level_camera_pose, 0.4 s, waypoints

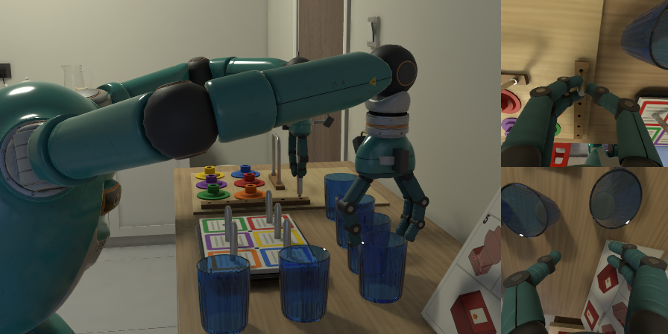R 187 297 851, -1 100 3, 93 0 37, 70, tips 0 -44 145, 12 43 146, -12 43 146. L 115 342 1441, 1 100 0, 12 0 -99, 2, tips 0 10 145, 12 -10 146, -12 -7 146. Base. Camera 436, 0 22 97, 100 1 0
R547574463499600503593500537070t500500500i500500500m500500500 L529586610501600500512500401002t500500500i500500500m500500500 B500500500

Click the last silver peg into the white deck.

Rm500500501 L506580581500600502512502401000t500493497i500507497m500504498
